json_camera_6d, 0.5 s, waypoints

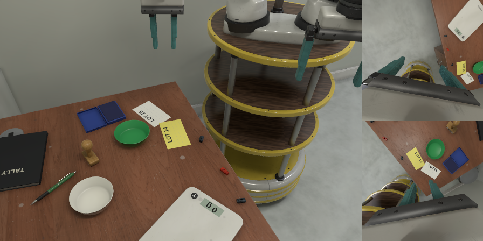R -48 -223 866, 0 75 67, -100 -2 2, 41. L 323 -96 655, 0 75 66, -98 -13 15, 110. Camera 686, 0 -75 -66
{"right": {"position": [-0.048, -0.223, 0.866], "rotation": [-0.027, 0.666, -0.745, -1.000, -0.015, 0.022], "gripper": 0.041}, "left": {"position": [0.323, -0.096, 0.655], "rotation": [-0.198, 0.651, -0.733, -0.980, -0.133, 0.148], "gripper": 0.110}}

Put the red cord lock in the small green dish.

{"right": {"position": [0.015, -0.123, 0.833], "rotation": [0.220, 0.647, -0.730, -0.975, 0.144, -0.166], "gripper": 0.041}, "left": {"position": [0.412, -0.095, 0.655], "rotation": [-0.198, 0.652, -0.732, -0.980, -0.131, 0.148], "gripper": 0.110}}
